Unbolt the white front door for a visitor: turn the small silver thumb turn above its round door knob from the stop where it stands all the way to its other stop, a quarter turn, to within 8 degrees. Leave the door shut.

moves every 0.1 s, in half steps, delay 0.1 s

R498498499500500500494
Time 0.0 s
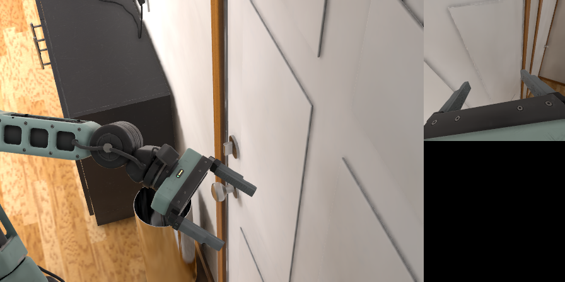C548 R504725412585529456454499411110e370718449

R495508509500498500500
R491522524501496498488
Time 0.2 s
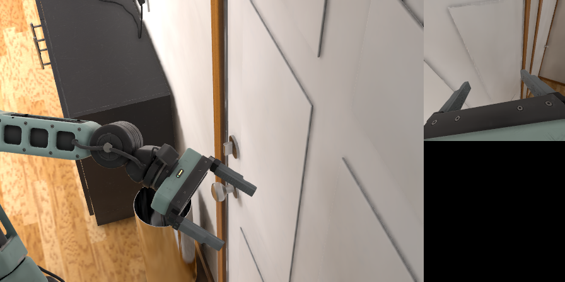C548 R504726413585529456455499411099e370718449

R486542546501492496500
R481554563499490496494
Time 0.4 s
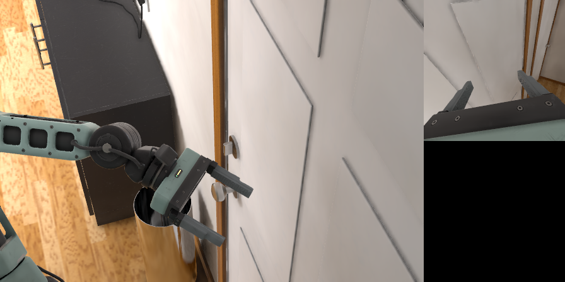C548 R503729416586528458457499410098e368721450

R479568575499488496500
R476574585500486494494
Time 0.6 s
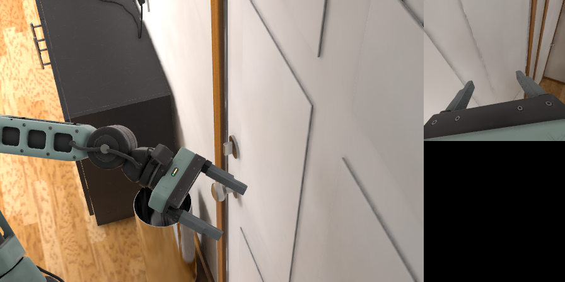C548 R500737425589526462461500408086e364725453

R477578589500484494500
R477578591500482494495
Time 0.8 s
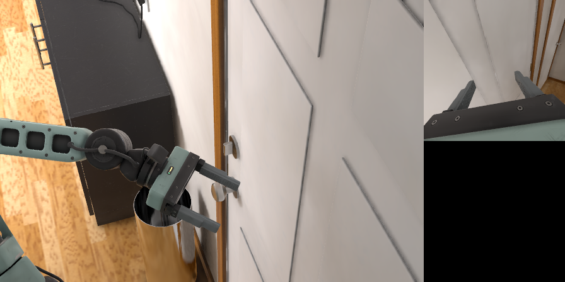C548 R498745434591524467466500406081e360731457

R479578590499482496500
R481578590502482494494
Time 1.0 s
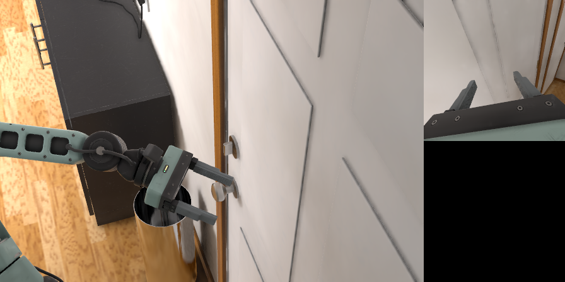C548 R497752443594522472471500404075e357737459

R483578591502482494500
R482578593500482494494
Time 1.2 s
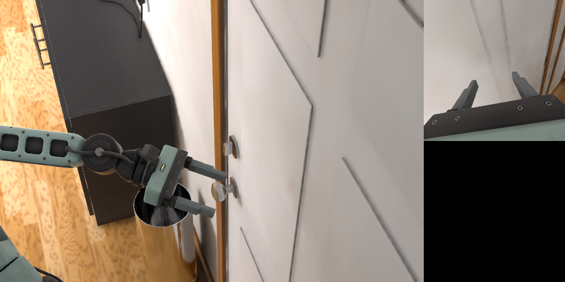C548 R495760452596520478477502403069e355743462

R485576592500482494500
R485576592500480494494
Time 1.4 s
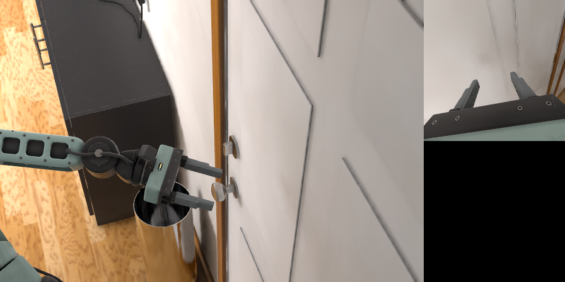C548 R494768461597517483483502401063e352750465

R487576592500480494500
R486578594500478494494
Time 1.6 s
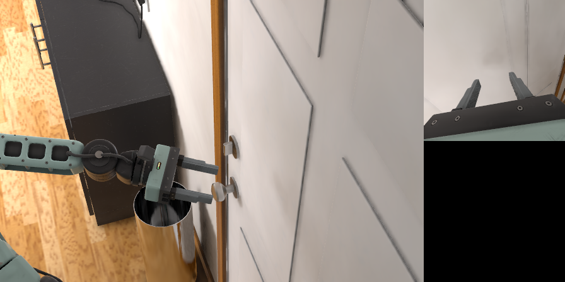C548 R493775470598515490490502401057e351758468

R488578595500478494500
R486578594500478492494
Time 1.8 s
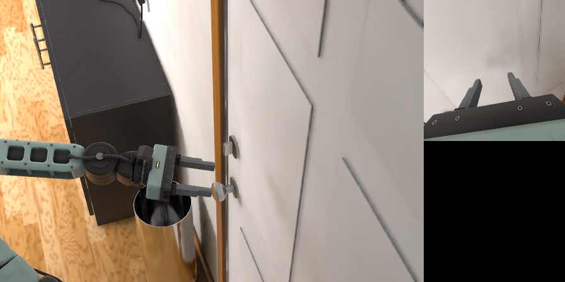C548 R492783480599512497497502400051e349766470

R488576595500478492500
R490576595500478492494
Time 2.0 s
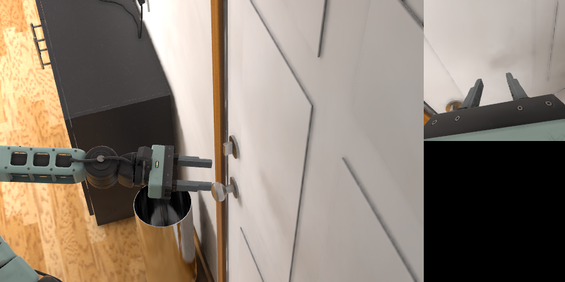C548 R491790489599509504504502400045e349776472

R492574596500476492500
R492576596500476492500
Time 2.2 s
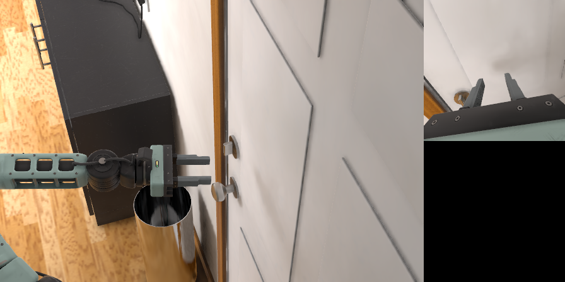C548 R490796496599507510510502400045e349785474

R491572591500476494500
R493568584500478494500
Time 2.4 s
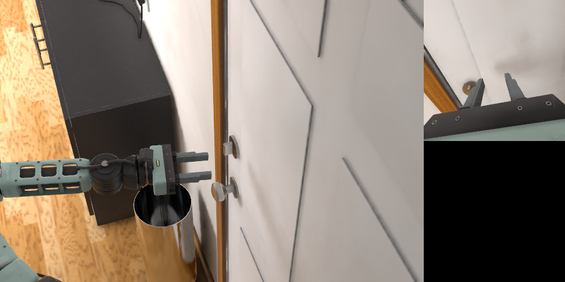C548 R490805507598504519519501402045e349795474

R493556571500482494500
R495548559500484494500
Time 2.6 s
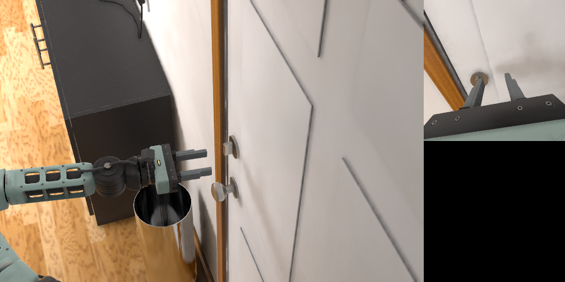C548 R489810514597502525525501403045e351804474

R497532543499488496500
R500522529499492498500
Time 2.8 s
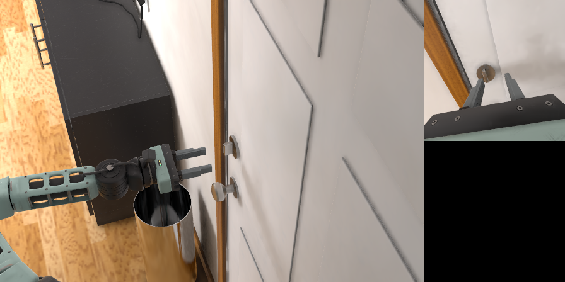C548 R489813518596501528528500404045e352810474

R499512516501496498500
hold
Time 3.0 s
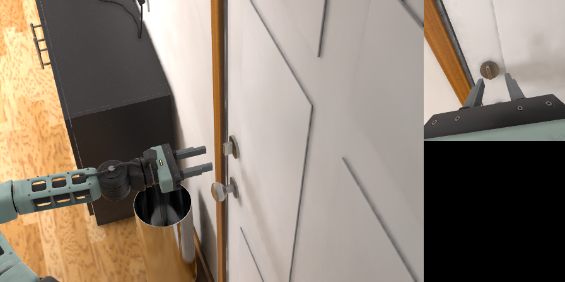C548 R489815520596500530530500404045e353812474

hold
hold
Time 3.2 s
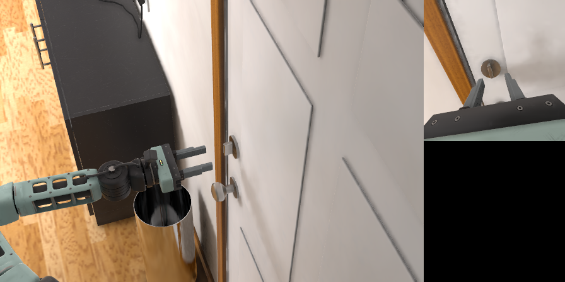C548 R489815520595500530530500405045e353813474

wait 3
R499496498
hold
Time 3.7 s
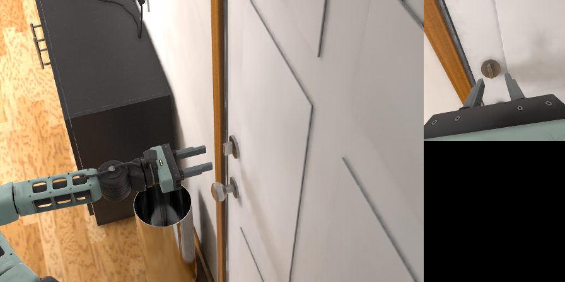C548 R489815520595500530530500405045e353812474

R497496497
hold
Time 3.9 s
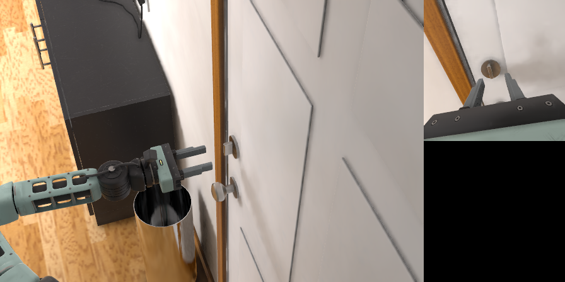C548 R489814520595500530530500405045e353812474

hold
R501498498
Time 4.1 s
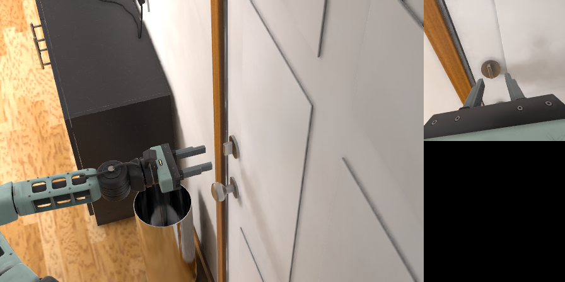C548 R489814520595500530530500405045e352812474

R504498501500500500495
R514498508
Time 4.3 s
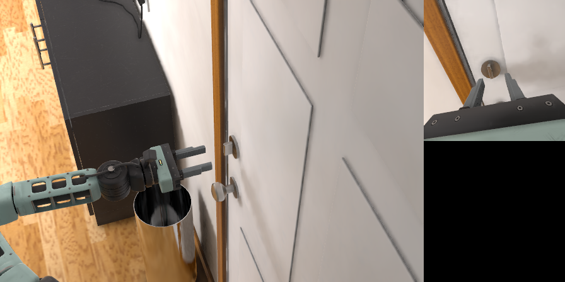C548 R489814520595500530530500405045e353812474

R526498518500498500489
R541498525
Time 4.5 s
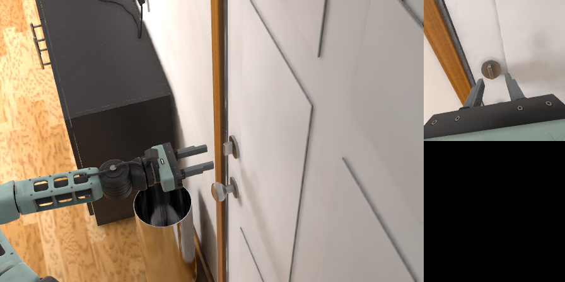C548 R491814521595500530530500405035e355812476

R548500527500500500495
R547500523500500500500e546494533
